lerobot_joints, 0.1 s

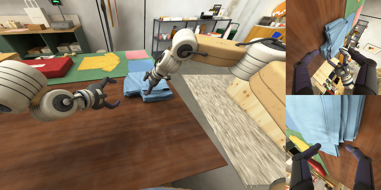R joints 104 24 -89 92 -68 -13 -18, 547 -107 901, 50 27 -82, -87 14 -48, 67, tips 0 -42 146, 0 42 146. L joints 90 25 -69 130 -81 -45 -10, 461 48 954, 71 -47 -52, 60 2 80, 80, tips 0 48 146, 0 -48 147. Torso joints 376. Base. Camera 117 -15 1249, 71 -13 -69, -18 -98 0
{"right_j1.pos": 103.7, "right_j2.pos": 23.7, "right_j3.pos": -88.6, "right_j4.pos": 92.3, "right_j5.pos": -68.3, "right_j6.pos": -13.2, "right_j7.pos": -18.5, "right_grip.pos": 53, "right_thumb_x.pos": 0.0, "right_thumb_y.pos": -42.2, "right_thumb_z.pos": 145.9, "right_index_x.pos": 0.0, "right_index_y.pos": 41.5, "right_index_z.pos": 146.3, "left_j1.pos": 89.7, "left_j2.pos": 25.3, "left_j3.pos": -69.2, "left_j4.pos": 129.6, "left_j5.pos": -81.1, "left_j6.pos": -44.8, "left_j7.pos": -10.0, "left_grip.pos": 63, "left_thumb_x.pos": 0.0, "left_thumb_y.pos": 48.5, "left_thumb_z.pos": 145.9, "left_index_x.pos": 0.0, "left_index_y.pos": -47.6, "left_index_z.pos": 146.7, "t1.pos": 376.2, "forward.pos": 0.0, "left.pos": 0.0, "turn_left.pos": 0.0}

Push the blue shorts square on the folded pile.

{"right_j1.pos": 104.9, "right_j2.pos": 24.7, "right_j3.pos": -87.7, "right_j4.pos": 95.9, "right_j5.pos": -69.8, "right_j6.pos": -13.0, "right_j7.pos": -16.6, "right_grip.pos": 60, "right_thumb_x.pos": 0.0, "right_thumb_y.pos": -46.9, "right_thumb_z.pos": 145.9, "right_index_x.pos": 0.0, "right_index_y.pos": 46.3, "right_index_z.pos": 146.4, "left_j1.pos": 92.3, "left_j2.pos": 26.5, "left_j3.pos": -70.4, "left_j4.pos": 130.9, "left_j5.pos": -80.5, "left_j6.pos": -42.2, "left_j7.pos": -7.6, "left_grip.pos": 69, "left_thumb_x.pos": 0.0, "left_thumb_y.pos": 52.6, "left_thumb_z.pos": 145.9, "left_index_x.pos": 0.0, "left_index_y.pos": -52.3, "left_index_z.pos": 146.7, "t1.pos": 376.3, "forward.pos": 0.1, "left.pos": -0.1, "turn_left.pos": 0.0}
